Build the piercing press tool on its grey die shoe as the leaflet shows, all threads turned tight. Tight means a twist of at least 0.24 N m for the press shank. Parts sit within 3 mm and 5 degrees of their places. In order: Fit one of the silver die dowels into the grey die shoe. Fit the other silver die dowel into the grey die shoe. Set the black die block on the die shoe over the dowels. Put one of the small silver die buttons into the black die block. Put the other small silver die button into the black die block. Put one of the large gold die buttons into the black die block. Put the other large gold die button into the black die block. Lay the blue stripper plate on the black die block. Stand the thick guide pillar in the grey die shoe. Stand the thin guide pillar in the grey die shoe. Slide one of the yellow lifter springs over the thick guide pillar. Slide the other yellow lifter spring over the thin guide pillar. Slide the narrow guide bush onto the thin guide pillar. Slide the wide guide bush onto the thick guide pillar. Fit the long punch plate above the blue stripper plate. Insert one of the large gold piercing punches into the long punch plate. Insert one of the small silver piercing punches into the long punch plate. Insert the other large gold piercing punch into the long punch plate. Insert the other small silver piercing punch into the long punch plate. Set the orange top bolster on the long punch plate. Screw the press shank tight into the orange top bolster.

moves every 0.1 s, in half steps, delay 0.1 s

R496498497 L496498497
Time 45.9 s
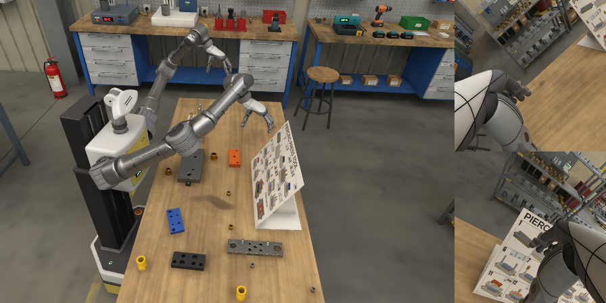C538 R538691540500600500598500481104t509490633i525612635m507613635r489613631e463666477 L490680654500600500402500519104t509510633i525388635m507387635r489387631e411692685

R496496497 L497496499
R496490497e503494505 L497490499e500492500
R497482499e503486505 L496480497e500482500
R497474499e503478505 L496472497e500474500
R496466497e501470506 L496466497e500468500
R496460497e501464506 L497460499e502462499
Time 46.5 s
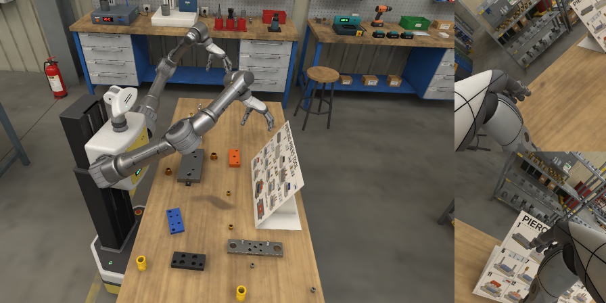C538 R538686540500600500598500481104t509490633i525612635m507613635r489613631e463661477 L490676654500600500402500519104t509510633i525388635m507387635r489387631e411687685

R496452497e501460506 L497452499e504456498
R496446497e500456509 L496444497e505452497
R497448499e500456509 L496448497e504452498
R497452499e502458508 L496452497e502454499
R497452499e501458506 L497452499e502454499
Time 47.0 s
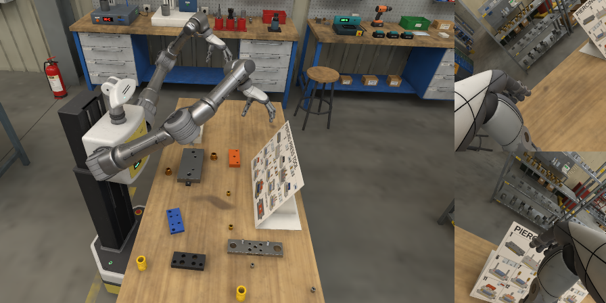C538 R538674540500600500598500481104t509490633i525612635m507613635r489613631e463649478 L490663654500600500402500519104t509510633i525388635m507387635r489387631e412675685

R496454497e500458504 L497454499e502456499
R496456497e500460504 L496454497e502456499
R496458497e503462505 L496458497e500458500
R496456497e501460506 L496456497e500458500
R497458499e501460506 L496456497e500458500
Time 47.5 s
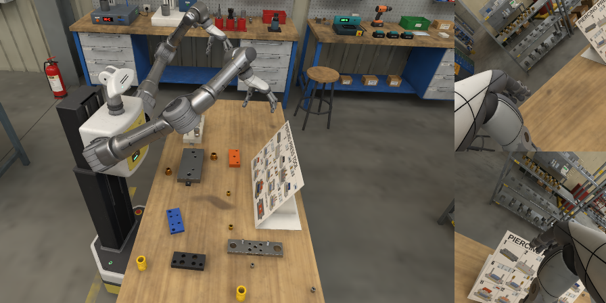C538 R538662540500600500598500481104t509490633i525612635m507613635r489613631e463637478 L490651654500600500402500519104t509510633i525388635m507387635r489387631e412664684

R497454499e501460506 L496454497e502456499
R496456497e503460505 L497456499e500456500
R496454497e503460505 L497454499e502456499
R496452497e501458506 L496452497e502456499
R496456497e501458506 L496454497e500456500
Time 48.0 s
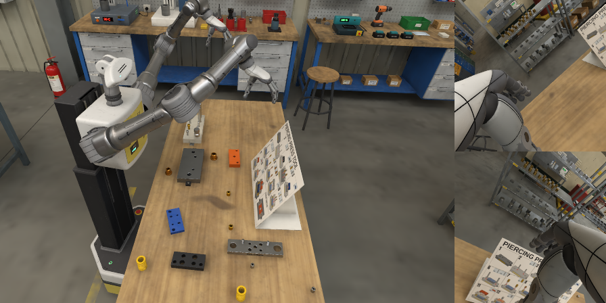C538 R538650540500600500598500481104t509490633i525612635m507613635r489613631e463626478 L490640654500600500402500519104t509510633i525388635m507387635r489387631e412652684

R496458497e502462504 L496458497e500458500
R495456498e503462505 L496456497e500458500
R496454497e502460508 L496454497e502456499
R496456497e501460506 L496456497e502458499
R496458497e501460506 L496456497e502458499
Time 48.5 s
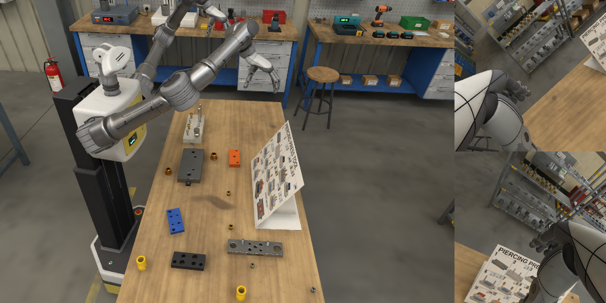C538 R538639540500600500598500481104t509490633i525612635m507613635r489613631e463614477 L490628654500600500402500519104t509510633i525388635m507387635r489387631e412641684

R496456497e501460506 L496456497e502458499
R496456497e502462508 L496456497e500458500
R496458500e503462507 L496456497e500458500
R496458500e503460505 L497456499e500456500
R496454497e503458505 L497454499e500454500
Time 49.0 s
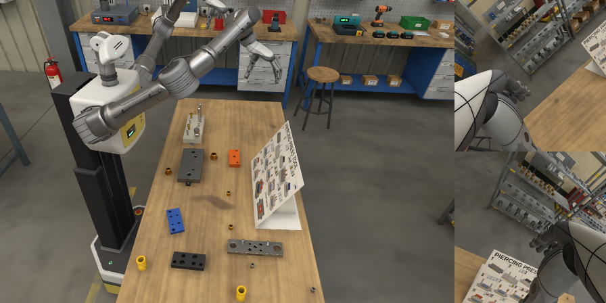C538 R538628540500600500598500481104t509490633i525612635m507613635r489613631e463603477 L490617654500600500402500519104t509510633i525388635m507387635r489387631e412629685

R496452497e501458506 L496452497e502454499
R496454497e501458506 L496452495e502456499
R496456497e501460506 L496456497e500456500
R496460497e503462505 L496462497e498460501
R496468497e505466502 L496468497e495462503
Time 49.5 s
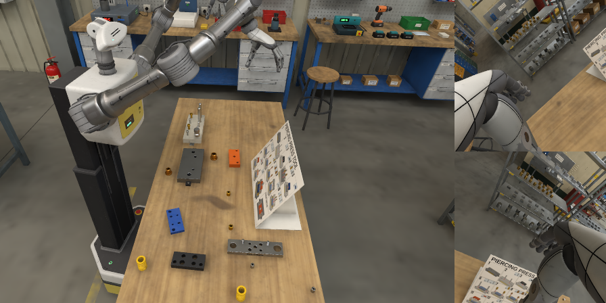C538 R538616540500600500598500481104t509490633i525612635m507613635r489613631e463591477 L490606654500600500402500519104t509510633i525388635m507387635r489387631e411618685

R496476497e505476502 L496474497e496472502
R496484497e503488505 L497484499e500484500
R496492497 Le502494499
L496494497
hold
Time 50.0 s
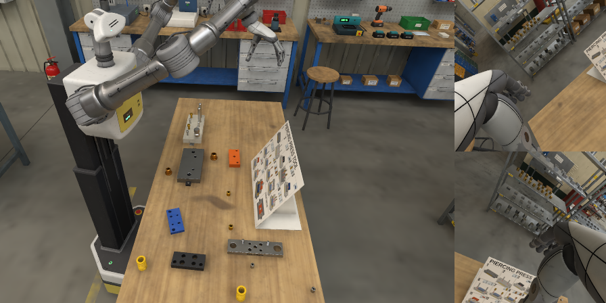C538 R538612540500600500598500481104t509490633i525612635m507613635r489613631e463587477 L490602654500600500402500519104t509510633i525388635m507387635r489387631e411614685

hold
L496496497
hold
B499495499
B496487498
B493477497
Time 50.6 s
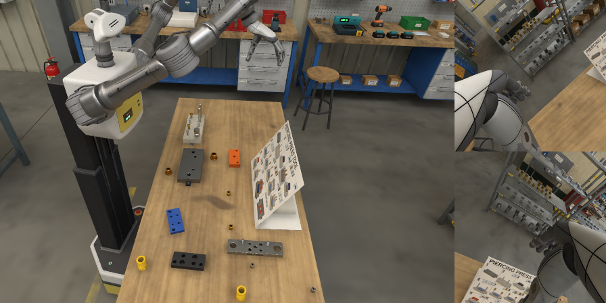C538 R538613538500600499598500481104t509490633i525612635m507613635r489613631e462587474 L490602653500600499402500519104t509510633i525388635m507387635r489387631e410614683

B490468496
B488459494
B485452493
B483446493
B482441492
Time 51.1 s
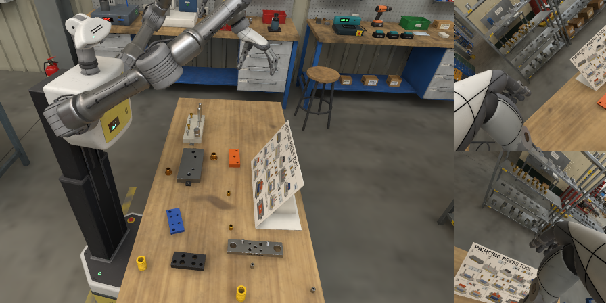C538 R527612515500600500598500479104t509490633i525612635m507613635r489613631e452587456 L482601631500600500402500521104t509510633i525388635m507387635r489387631e404614667

B481437491
B480434491
B480433491
B480434490
B480435490
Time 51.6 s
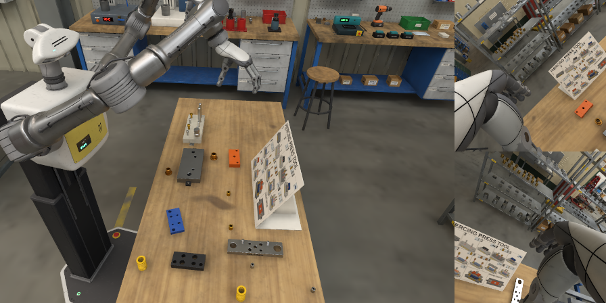C538 R507612475500600500597500475104t509490633i525612635m507613635r489613631e429587417 L466601592500600500403500525104t509510633i525388635m507387635r489387631e389614628

B481439492
B483444493
B485450493
B487457493
B489466495
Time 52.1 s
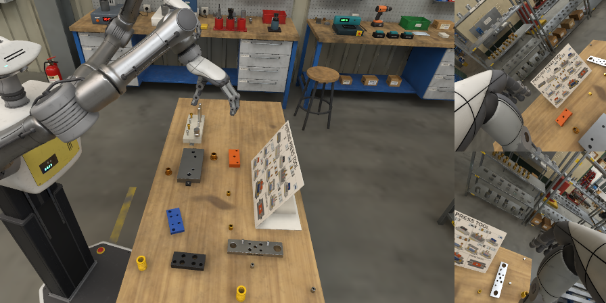C538 R491612445500600500596500473104t509490633i525612635m507613635r489613631e411588390 L453601563500600500404500527104t509510633i525388635m507387635r489387631e377614601

B492474496
B495483498
hold
hold
hold
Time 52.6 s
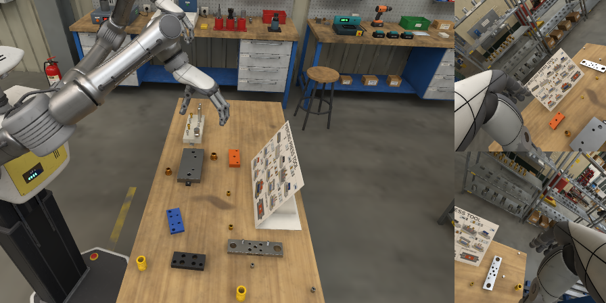C538 R487612437500600500596500472104t509490633i525612635m507613635r489613631e407588382 L450601555500600500404500528104t509510633i525388635m507387635r489387631e374614594

hold
hold
hold
hold
hold
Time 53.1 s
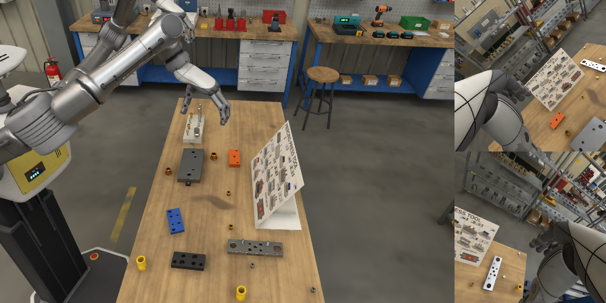C538 R487612437500600500596500472104t509490633i525612635m507613635r489613631e406587381 L450601555500600500404500528104t509510633i525388635m507387635r489387631e374614594

hold
hold
hold
hold
Lr500509501
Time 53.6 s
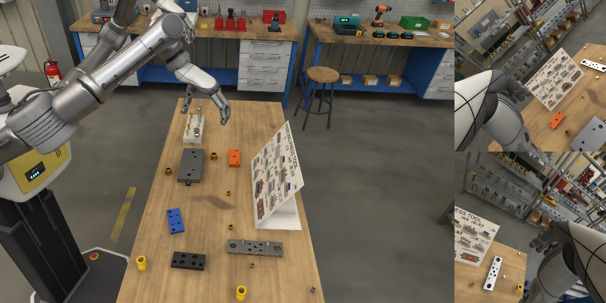C538 R487612438500600500596500472104t509490633i525612635m507613635r489613631e406587382 L450601556500600500404500528104t509510633i525388635m507387635r489387631e374614594

Lr499540495
Li501500500r500566467
Lr500555446
Lr502526452
Lr501503474
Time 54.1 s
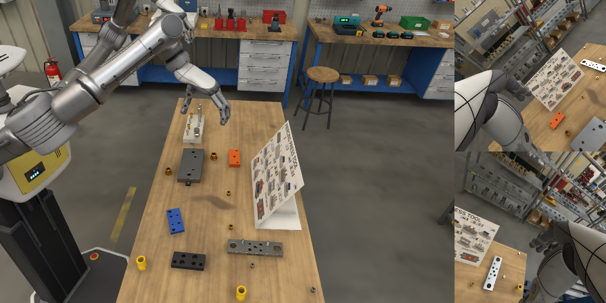C538 R487612438500600500596500472104t509490633i525612635m507613635r489613631e406587382 L450601556500600500404500528104t509510633i526388635m507387635r489457582e374614594

Lr501500491
Lr500500496
L496506502t501495501i500504501m500503500r500500498
L500520509500502500500t501491501i500508501m500507500
L502544519500504500500t502489500i500510500m500510500
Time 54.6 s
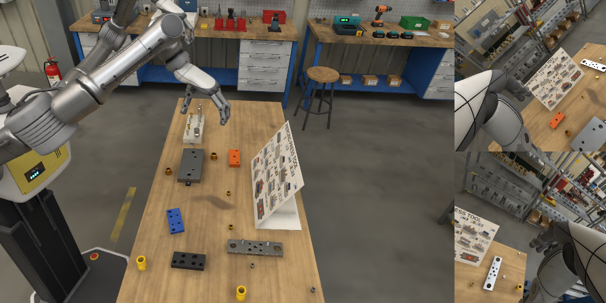C538 R487612437500600500596500472104t509490633i525612635m507613635r489613631e406587382 L450603557500600500404500529097t509505634i526392636m506391635r489457572e373615595

L505572533500504500500t502490500i500510500m500511500e469544519
L507592541500506500500t502491500i500509500m500511500
L508598545499506498500t502491500i500510500m500511500
L508598545499506498500t502490500i500510500m500510500e466556517
L509598542500508500500t502489500i500510500m500510500e473556513
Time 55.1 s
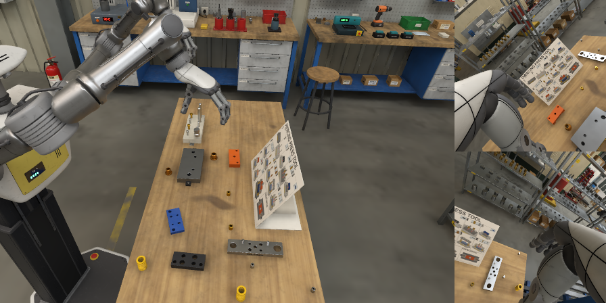C538 R487612438500600500596500472104t509490633i525612635m507613635r489613631e406587382 L453625567500600500406500533068t512491634i526407636m506407635r489457572e365625599

L509598542500508500500t502490500i500510500m500511500e471546509
L510600544502506499500t502491500i500510499m500511500
L508600545501506497500t501491500i500510499m500511500
L507598543501506497500t501491500i500510500m500511500
L508598545499506498500t501492500i500504500m500505500e477526502
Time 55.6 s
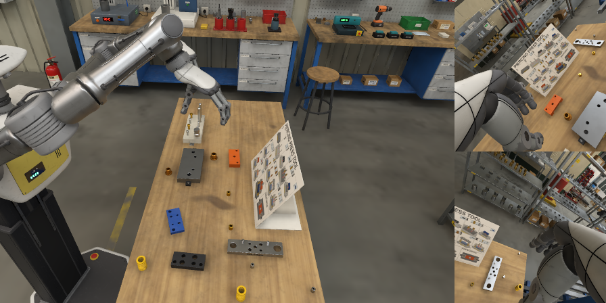C538 R487612438500600500596500472104t509490633i525612635m507613635r489613631e406588382 L457655580500600500408500540033t514474634i526425635m506426635r489457572e356640602

L510598544500506500500t500498500i500504500m500504500
L509598547502506499500t500497500i500503500
L510598544501506497500t500497499m500503499r500500499
L511598546501506497500t501485496i499507498m500508497r500500497e500518500
L509598547502506499500t500499500i500501500m501500500r500500499
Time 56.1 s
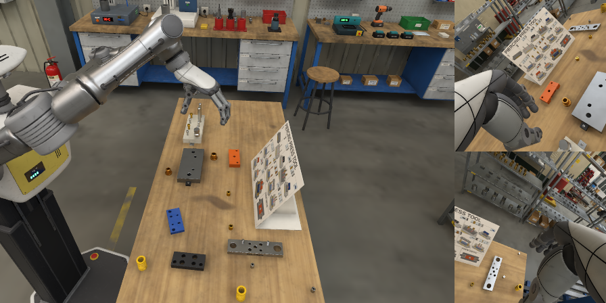C538 R487612438500600500596500472104t509490633i525612635m507613635r489613631e406588382 L461682592500600500411500546018t516466633i525431635m506432634r489457570e353646602

L508598545502506499500t500495499i499503499m500502499
L509598542501506497500t499507502i500497501m500496502r500500502
L509600538501506497500
L508602534
L505602529502502499500m500499500e528542493
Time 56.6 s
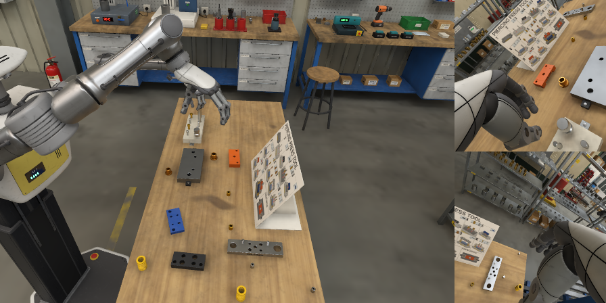C538 R487612438500600500596500472104t509490633i525612635m507613635r489613631e406588382 L464710603500600500414500550022t515468634i525430635m507430636r489457572e357655601

L503600521502502499500e527544491
L501586511e522542491
L498562505e514534493
L498532501501500497500
L497510499
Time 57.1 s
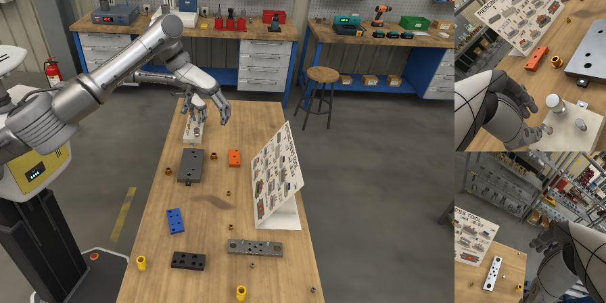C538 R487612438500600500596500472104t509490633i525612635m507613635r489613631e406587382 L465730606500600500414500551023t515469634i525430635m507430635r489457572e361663600

hold
hold
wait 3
L495494498
hold
L495494498
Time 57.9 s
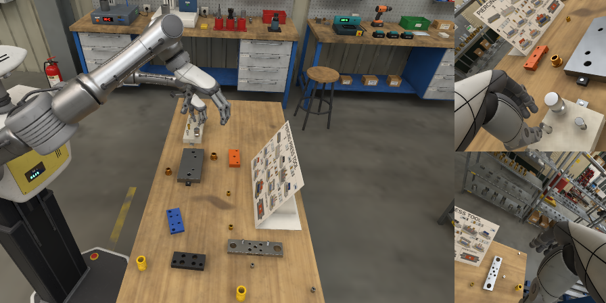C538 R487612438500600500596500472104t509490633i525612635m507613635r489613631e406588382 L464730606500600500414500551023t515469634i525430635m507430635r489457572e361664599

hold
hold
L499506498
L499518498
L497530499
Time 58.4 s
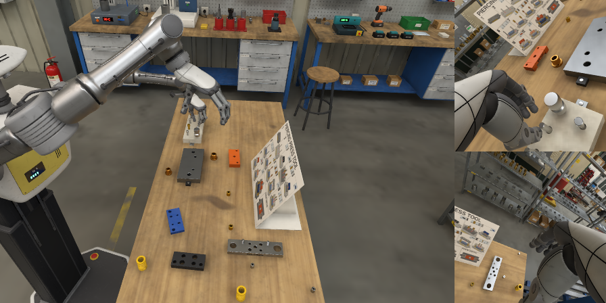C538 R487612438500600500596500472104t509490633i525612635m507613635r489613631e406588382 L464731606500600500414500551023t515469634i525430635m507430635r489457572e361665599

L497536499500500500500
L496532497
L496522497
hold
L497500499
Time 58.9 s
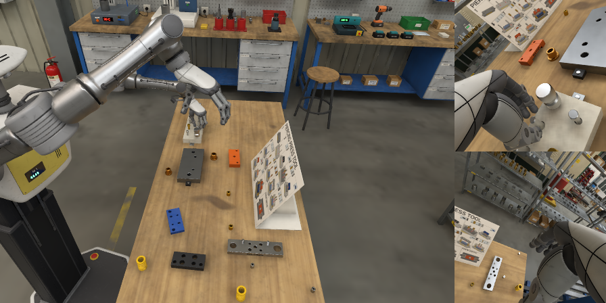C538 R487612438500600500596500472104t509490633i525612635m507613635r489613631e406588382 L464740606500600500414500551023t515469634i525430635m507430635r489457572e362669598

hold
hold
Lt500499500i500501500m500502500
Lt501496500i500504500m500505500
hold
Lt501496500i500505500m500505500
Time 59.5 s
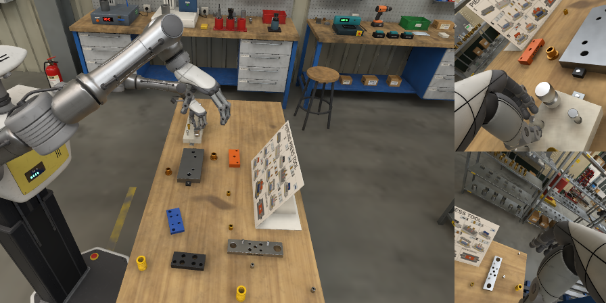C538 R487612438500600500596500472104t509490633i525612635m507613635r489613631e406588382 L465740606500600500414500551016t516466634i525433635m507434635r489457572e362670598

Lt501497500i500505500m500505500
Lt500497500i500505500m500505500
Lt501497500i500505500m500505500
Lt501497500i500505500m500505500
Lt500499500i500505500m500505500
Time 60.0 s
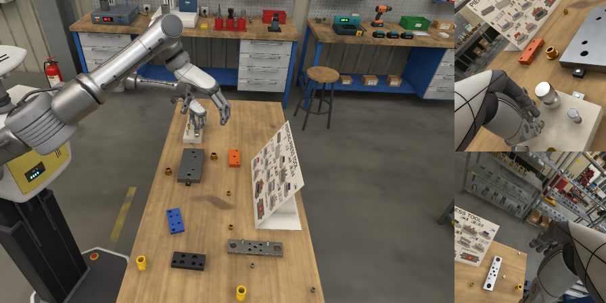C538 R487612438500600500596500472104t509490633i525612635m507613635r489613631e406588382 L464740606500600500414500551006t516462634i525439636m507440636r489457572e362669598

Lt500497499i500501499m500501499r500500499
Lt501492498i499502499m500502498r500500498
Lt501487496i499503498m500503497r500500497
L496494497t501489497i499505498r500500497
L496480497t501490497i499507497m500505498r500500497
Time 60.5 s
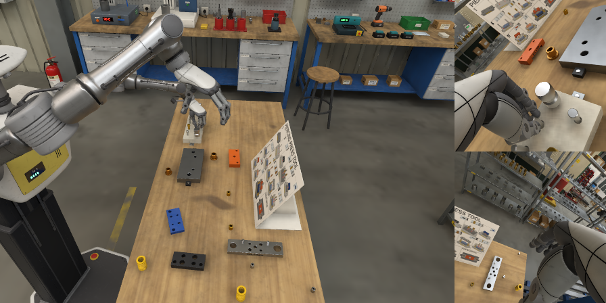C538 R487612438500600500596500472104t509490633i525612635m507613635r489613631e406588382 L464740606500600500414500551002t517460634i526440636m507442635r489456569e362669598

L496458497t500491497i498508497r500500497
L498428496t500491497r500500497
L498402492t501490497i498507498r500499497e499444512
L497394470t501490497r500499497
L496404446
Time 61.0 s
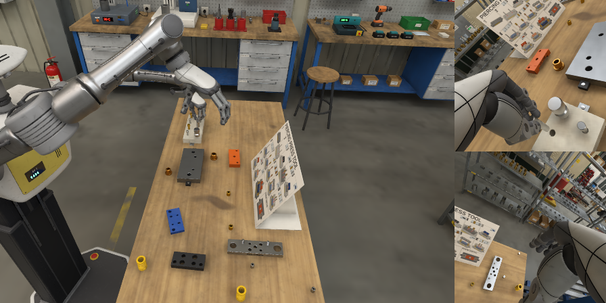C538 R487612438500600500596500472104t509490633i525612635m507613635r489613631e406587382 L465720604500600500414500551002t517460634i526440636m507443635r489456564e359658600

L498436419t501490497r500499497
L500468398
L500498389t501490497r500499498e507484501
L499514387t501490497r500499499e513486500
L496524386t501490497e520488499
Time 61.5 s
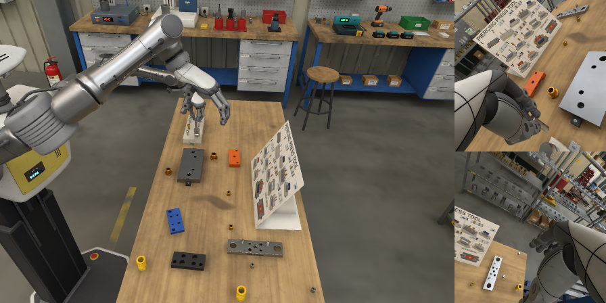C538 R487612438500600500596500472104t509490633i525612635m507613635r489613631e407587382 L465714578500600501414499551002t517460634i526441636m507443635r489454560e358651601

L496526386t501490497e528496498
L496526386t501490497e531508496
L498526385t501490497m499503499
L499526387t501490497
L500528389t501490497
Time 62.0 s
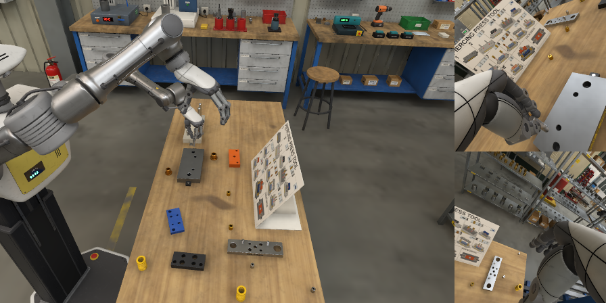C538 R487612438500600500596500472104t509490633i525612635m507613635r489613631e407587382 L465721551499600501414499551002t517460634i526440636m507443635r489454560e364652601

L499532392t501490497
L498536399t500490497
L497534426t500491497
L499528456t500491497i498508497
L498516481t500491497
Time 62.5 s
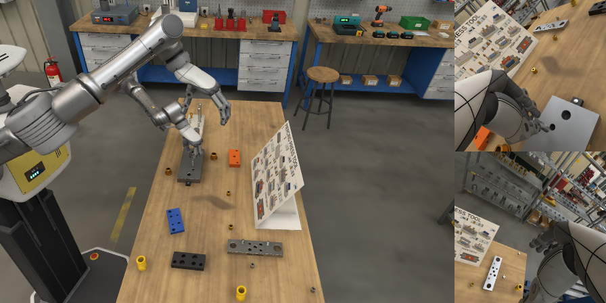C538 R487612438500600500596500472104t509490633i525612635m507613635r489613631e407587382 L465730527500600500414500551002t517460634i526440636m506443635r489454560e374671595

Lt500491497
Lt500490497
Lt500490497
Lt500490497
L498500501498500496500t500490497
L496504502496500495500t500490497
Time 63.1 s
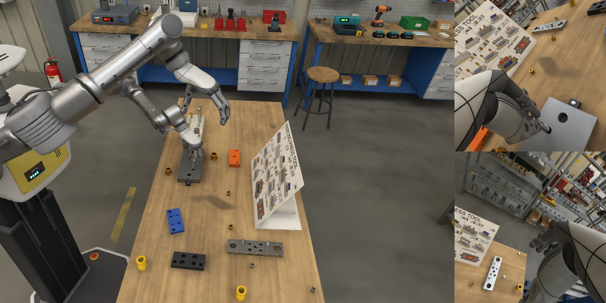C538 R487612438500600500596500472104t509490633i525612635m507613635r489613631e407587382 L465731526500600500414500551002t517460634i526440636m506443635r489454560e374673595

L495508503496500495500t500490497
L496512502497500495500t500490497
L496520500t500490497
L496524497t500490497
L499522498t500490497
